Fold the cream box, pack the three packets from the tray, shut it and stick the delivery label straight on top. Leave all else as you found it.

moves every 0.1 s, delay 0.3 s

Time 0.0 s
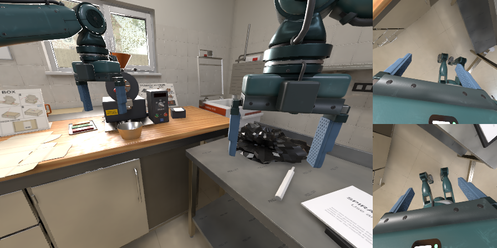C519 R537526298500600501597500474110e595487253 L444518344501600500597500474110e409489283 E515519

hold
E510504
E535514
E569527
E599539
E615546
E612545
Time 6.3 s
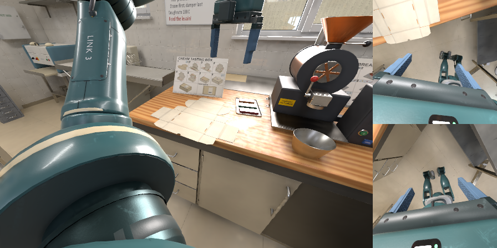C535 R576520262500600501559500419110e592480191 L532512357501600500559500419110e466483332 E554534

B516541529
B516541529
B515541529
B515541529
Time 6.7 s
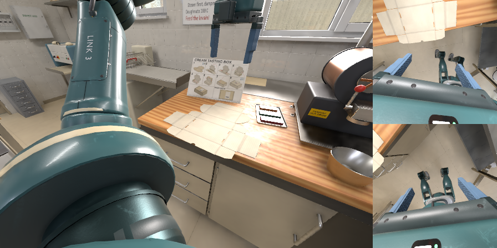C535 R576520262500600501559500419110e593480187 L532512357501600500559500419110e468483330 E554534

B515540528
B515539528
B514538527
B514537527
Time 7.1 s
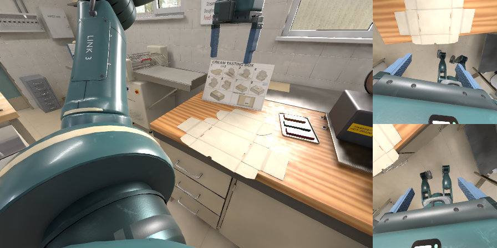C535 R576520262500600501559500419110e593480187 L532512357501600500559500419110e468483330 E554534

B513537526
B513536525
B513535524
B513533523
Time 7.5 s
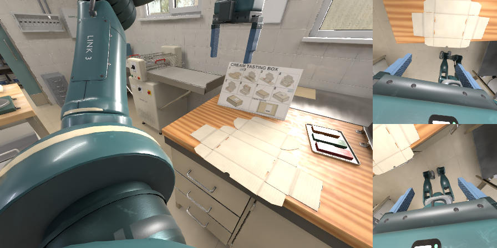C535 R576520262500600501559500419110e593480187 L532512357501600500559500419110e468483330 E554534

B512531522
B511529521
B511528520
B510526519
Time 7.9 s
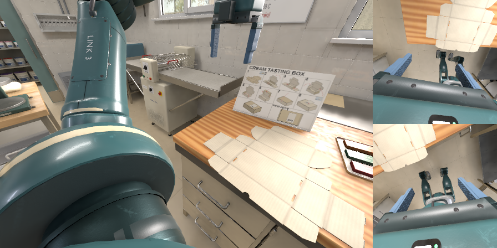C535 R576520262500600501559500419110e592480190 L532512357501600500559499419110e466483332 E554534

B509524517
B508522515
B508520514
B507518513
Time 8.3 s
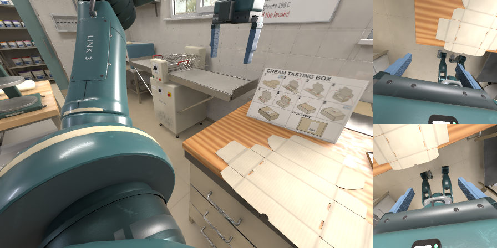C535 R576520262500600501559500419110e592480188 L532512357501600500559499419110e467483330 E554534

B506515511
B505513509
B504511508
B504509506
